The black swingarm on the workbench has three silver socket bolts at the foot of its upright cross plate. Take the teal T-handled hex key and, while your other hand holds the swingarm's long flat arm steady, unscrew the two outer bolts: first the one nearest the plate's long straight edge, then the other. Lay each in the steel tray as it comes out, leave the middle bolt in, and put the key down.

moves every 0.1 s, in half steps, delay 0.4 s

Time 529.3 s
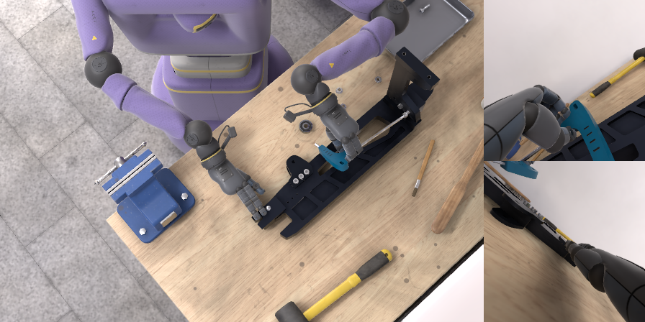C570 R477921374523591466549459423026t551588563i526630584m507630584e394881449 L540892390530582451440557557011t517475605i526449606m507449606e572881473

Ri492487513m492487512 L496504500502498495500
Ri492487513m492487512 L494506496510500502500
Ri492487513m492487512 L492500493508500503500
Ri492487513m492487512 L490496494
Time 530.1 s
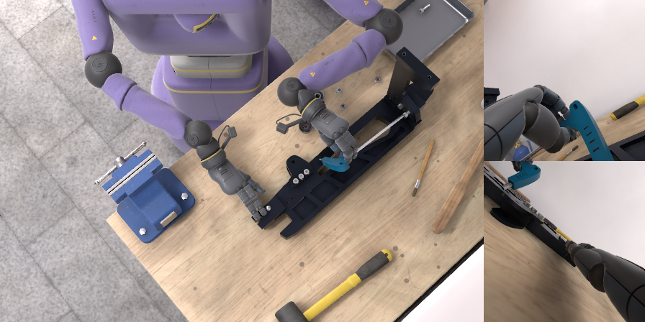C570 R477921374523591466549459423026t551588563i526630584m507630584e394881449 L539892388546562437448577538011t517475605i526449606m507449606e568886470

Ri492487513m492487513 L482496504557522537500
Ri492486513m492487513 L483494506564524541500
Ri492486513m492487513 L484494508569526543500e494468487
Ri492486513m492487513 L485492510567526543500e490470483
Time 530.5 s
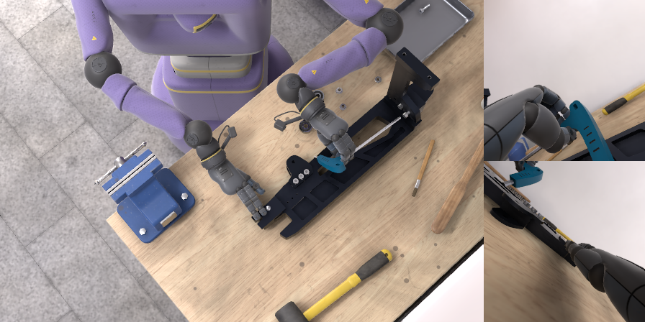C570 R477921374523591466549459423026t551588563i526630584m507630584e394881449 L535892388529582451441556559011t517475605i526449606m507449606e569883470

Ri492486513m492487513 L489492510552520535500
Ri492486513m492487512 L494494510535514523500
Ri492486513m492487512 L496496506517508512500
Ri492486513m492487512
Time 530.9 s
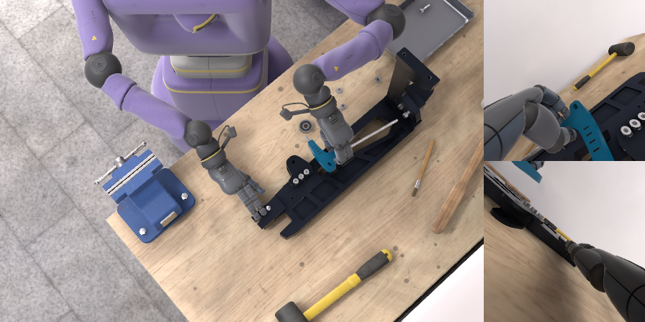C570 R477921374523591466549459423026t551588563i526630585m507630585e394881449 L532892391496600494446503584011t517475605i526449606m507449606e569877468

Ri492487513m492487512
Ri492487513m492488512
Ri492487513m492488512 L503496501500498500500
Ri492487513m492487512 L518482500495494509500
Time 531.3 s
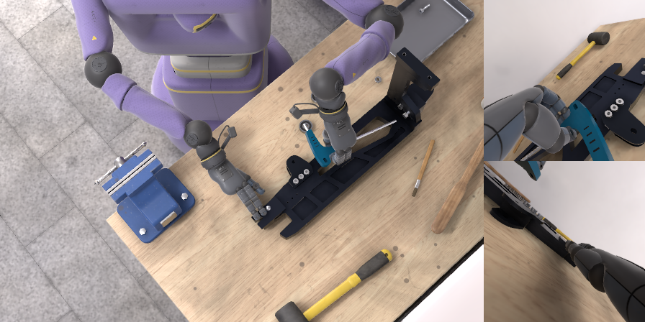C570 R477921374523591466549459423026t551588563i526630585m507630585e394881449 L531891392488599505450490586011t517475605i526449606m507449606e568875466

Ri492487513m492487512 L533466500489492519500
Ri492486513m492487512 L538460502486490522500
Ri492487513m492487512 L535464503489492519500
Ri492487513m492487512 L521478503494494510500
Ri492487513m492488512 L508490503497498504500
